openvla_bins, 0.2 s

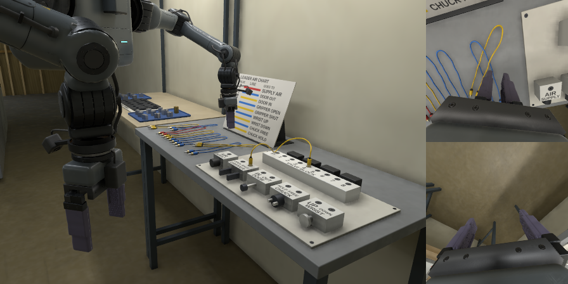R -188 139 544, -1 95 30, 23 -29 93, 94. L 75 -73 1371, 7 95 31, 11 30 -95, 22. Base. Camera 456, 1 -95 -30

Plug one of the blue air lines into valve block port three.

128 128 128 128 128 128 255 106 131 141 125 125 157 59 128 128 128
